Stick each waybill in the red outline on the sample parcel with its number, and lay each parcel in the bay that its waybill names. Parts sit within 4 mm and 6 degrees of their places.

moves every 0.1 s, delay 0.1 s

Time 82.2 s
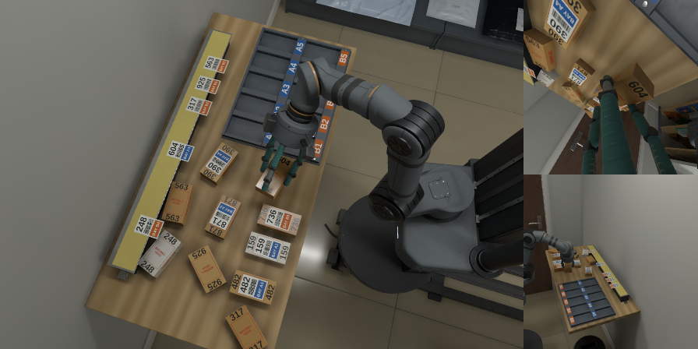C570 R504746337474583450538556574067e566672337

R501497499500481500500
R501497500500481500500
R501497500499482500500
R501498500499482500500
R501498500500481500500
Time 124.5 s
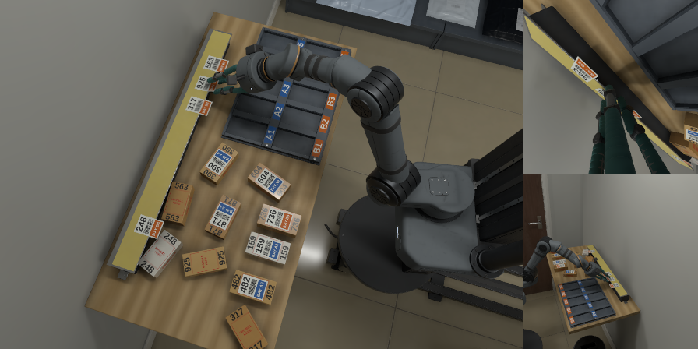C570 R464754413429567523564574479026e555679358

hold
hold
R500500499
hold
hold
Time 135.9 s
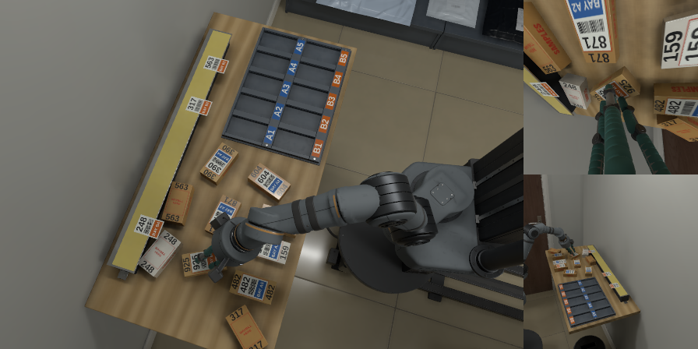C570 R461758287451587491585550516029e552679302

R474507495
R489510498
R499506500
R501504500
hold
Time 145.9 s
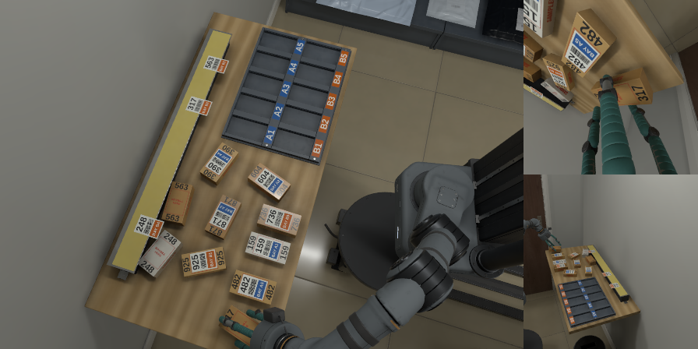C570 R482757246446583518579556475069e568684268

R499502499499483500500
R498506500500487500500
R497510501500492500500
R498508501
hold
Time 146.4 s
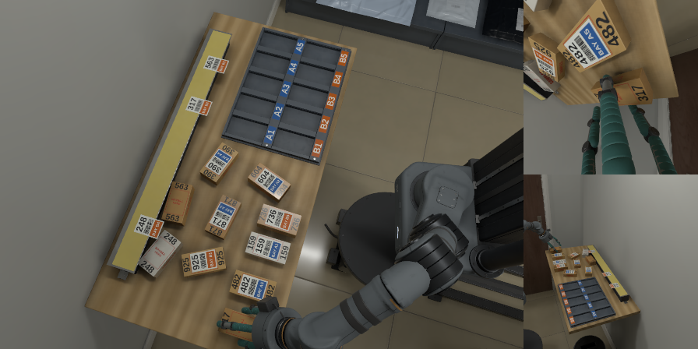C570 R481760246444582506582557491069e570681273

hold
hold
hold
R501504499502501497500
R502508498504503494500
R501510498503502495500
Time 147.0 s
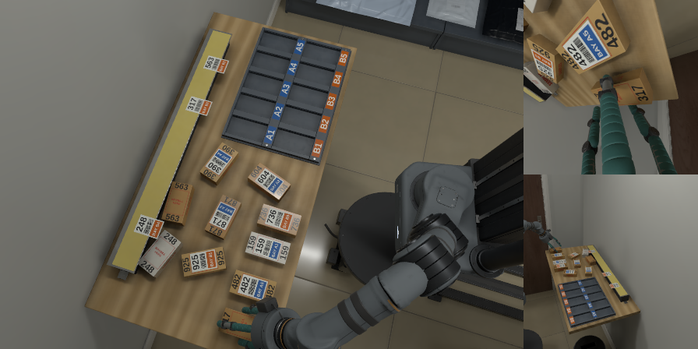C570 R482761246448585510584553490069e567683271

R500509500
R501507501500500500500
R501505500
hold
hold
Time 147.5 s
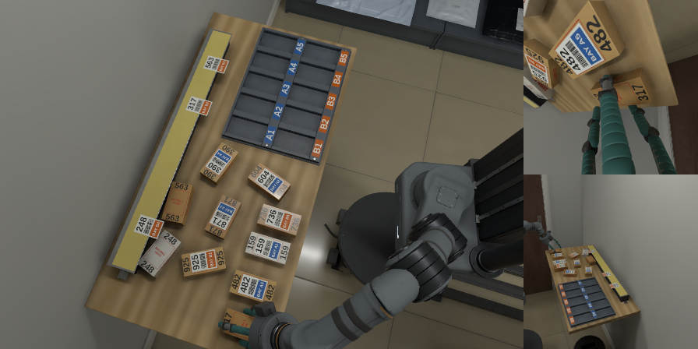C570 R482764246449585511585552491069e566684270

R500502500500500500510
hold
hold
hold
hold
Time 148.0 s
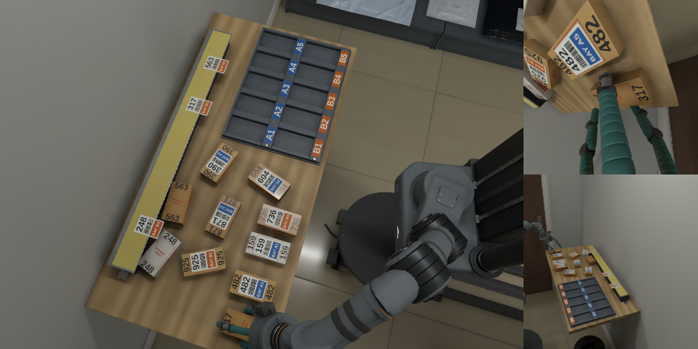C570 R482765246449585511585552491079e566684270

hold
R500482500
R500467500
R500474501
R500492500
hold
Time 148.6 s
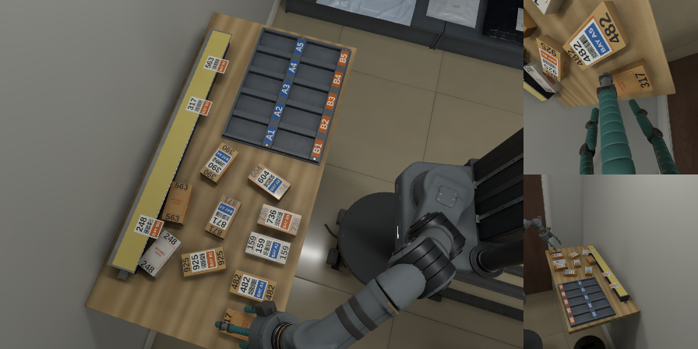C570 R482756246449585511585552491079e567682272

hold
R499490511500500501460
R498482523500501501460
R496486539500502502460
R495495549500502502460
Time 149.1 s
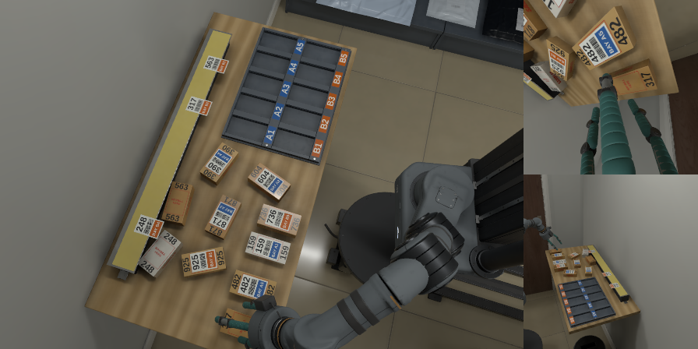C570 R481751252448585511584553490067e569679277

R495500554500502503463
R495500555500502503500
R496500554500502503500
R495499554500502503500
R495500554500502503500
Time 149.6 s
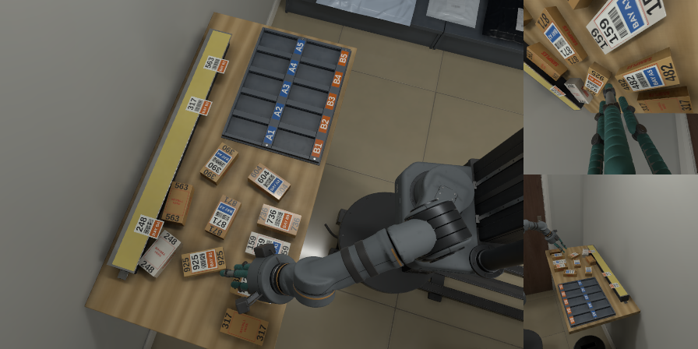C570 R479751281443581513580558487026e575673291

R495500554501502503500
R495500554501502503500
R495500554501502503500
R495499555500502503500
R495499554500502503500
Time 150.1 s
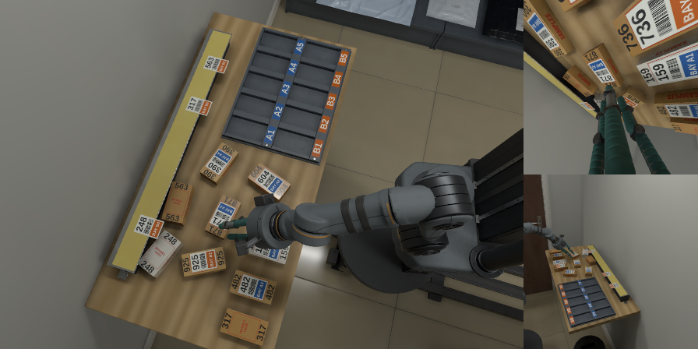C570 R476751310439578515576563485026e576671302

R495500554501502503500
R495500554501502503500
R495500554500502503500
R495499555500502503500
R495500555500502503500
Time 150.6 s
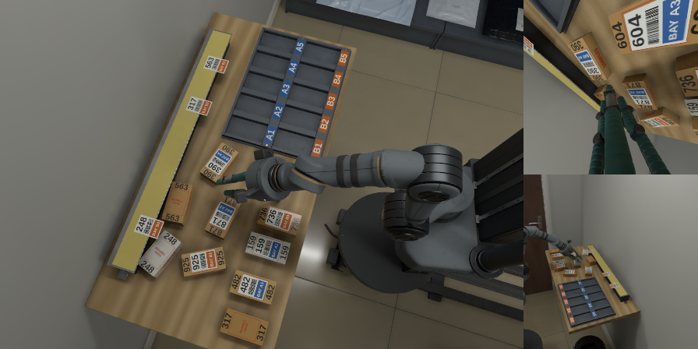C570 R474750339435574518572567482026e573670317

R495500554501502503500
R495500554501502503500
R495499554500502503500
R495499555500502503500
R495500554500501504500
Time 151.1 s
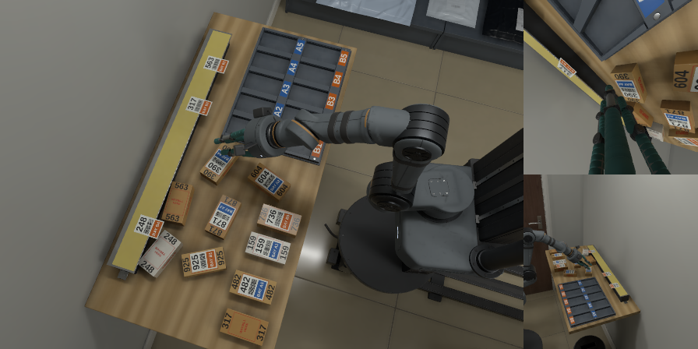C570 R471750368432570521568571480026e570670339

R493502551500501504500
R491504547500501503500
R487508533500501502500
R486510518
R491507507
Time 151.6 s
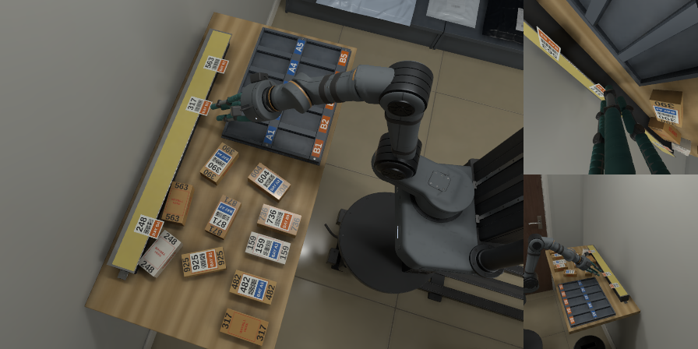C570 R466753392430567523564574479026e566673359

R497502502
hold
hold
hold
hold
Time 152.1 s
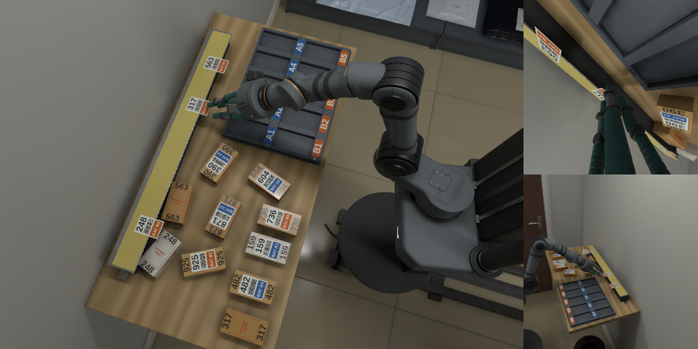C570 R465754393429567523564574479026e565673360

R495505501
R490509502
R487507504
R488501504
R491495503
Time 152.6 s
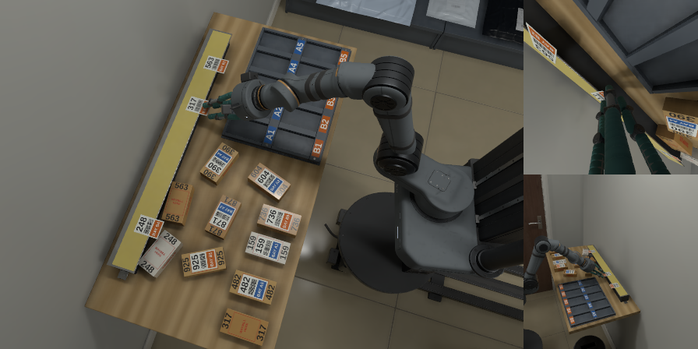C570 R461756394429567523564574479026e561675361

R494492502
R495493502
R496499501
hold
hold
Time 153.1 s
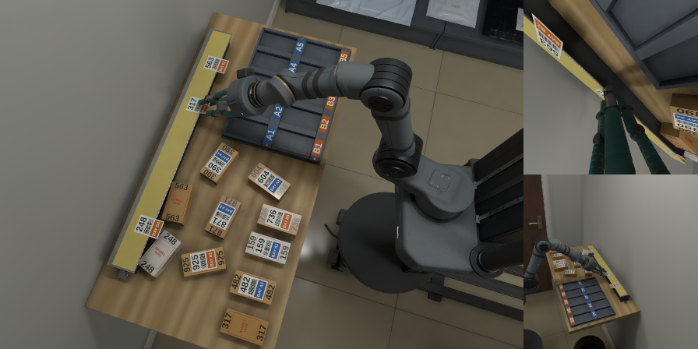C570 R458754395429567523564574479026e559675361

hold
R501500500500500500474
R500500500
hold
hold
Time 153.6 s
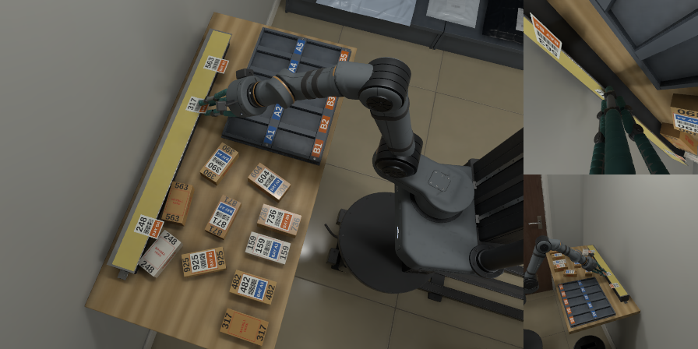C570 R458754394429567523564574479014e559675361

hold
hold
hold
hold
hold
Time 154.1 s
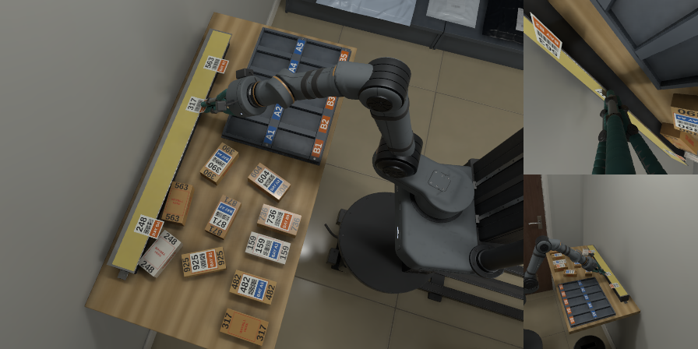C570 R458754395429567523564574479005e559675361

hold
R499493500
R498484500
R500474497
R504469490
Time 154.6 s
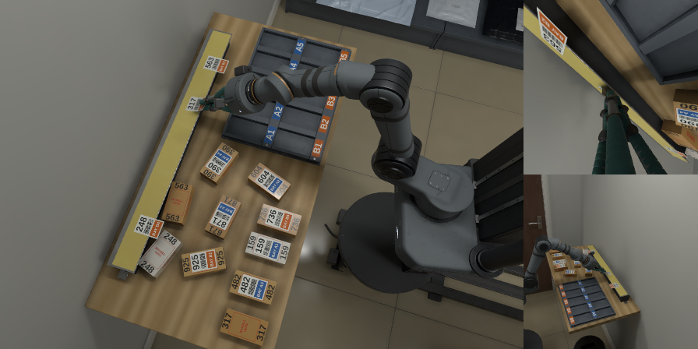C570 R458748394429567522564574479005e561674359

R507476473500500499500
R508487458500500497500
R509495449499501496500
R509500446499501496500
R510503446499501497500
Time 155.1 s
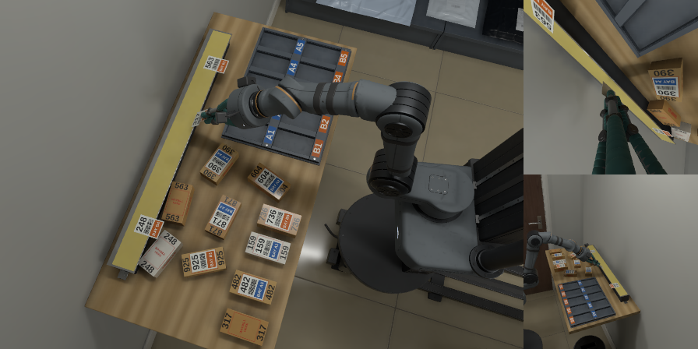C570 R461741376431570522566572478005e565671345

R510503446499500497500
R510502447499500496500
R510502447499500496500
R509502447499500496500
R509503447499500496500
